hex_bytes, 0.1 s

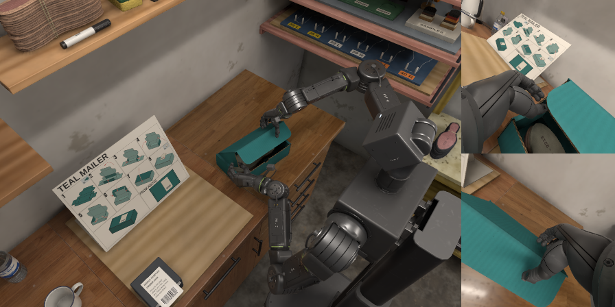R 164 1000 887, 3 98 -19, -63 17 76, 64, tips 13 1 104, 17 77 105, 3 78 105, -11 78 102, -23 78 91. L 28 1054 755, -32 24 92, 94 0 33, 12, tips 14 -26 105, 18 -51 105, 7 -51 106, -10 -49 101, -23 -49 91. Base. Camera 2082, 1 79 61, 100 -1 0

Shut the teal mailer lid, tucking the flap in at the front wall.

80080080080080080037E8008008008008008008008008008008008008008008007EA7F97A78008008009337FC7EB7FD8008008007EE8267F38007C2806800800800800800800
